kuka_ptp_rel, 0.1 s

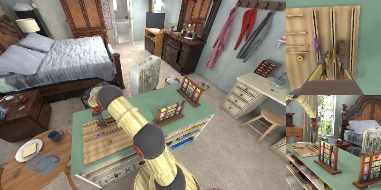R joints -7 34 31 71 0 44 -69, 693 85 81, 0 0 -100, 97 -25 0, 24. Torso joints 297. Base. Camera 45 141 953, 56 -46 -69, -63 -78 0

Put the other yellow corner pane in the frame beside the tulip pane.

PTP_REL {A1 0.06, A2 0.01, A3 0.00, A4 -0.01, A5 0.00, A6 0.00, A7 -0.06}
